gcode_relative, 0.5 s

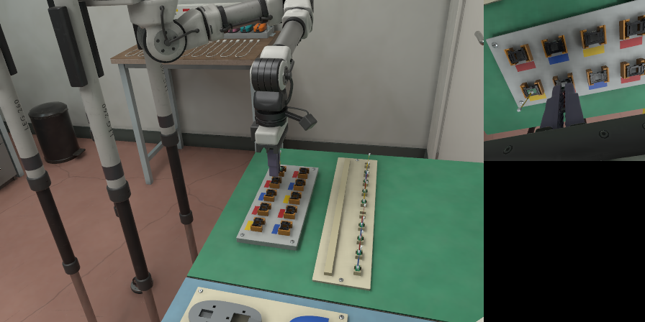R 550 -150 854, 0 1 -100, 0 -100 -1, 5. Base. Camera 752 -934 1346, -29 82 -50, 95 29 -8

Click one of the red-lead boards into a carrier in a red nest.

G91 G1 X0.6 Y0.4 Z-14.7 A0.0 B0.0 C0.0 S0.0
